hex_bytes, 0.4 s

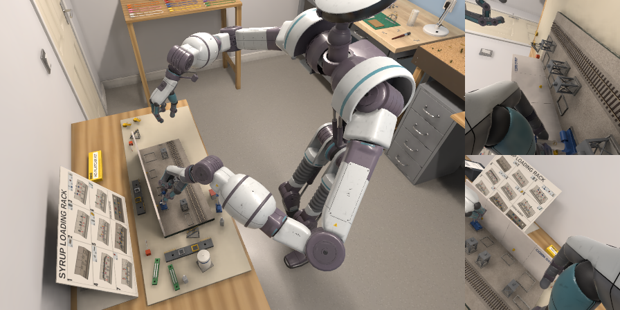R -291 875 1032, 0 100 0, -79 0 -62, 18, tips 21 31 153, 23 85 155, 9 55 93. L -269 983 701, -57 73 -37, 57 3 -82, 0, tips 21 -42 154, 24 -69 156, 9 -55 79. Base. Camera 1958, -1 74 68, 100 1 0

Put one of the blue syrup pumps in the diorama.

800800800800800800D988008008008008008008008008007FD7EF81C84490B7B5FFF800800800800800800800800800800800800
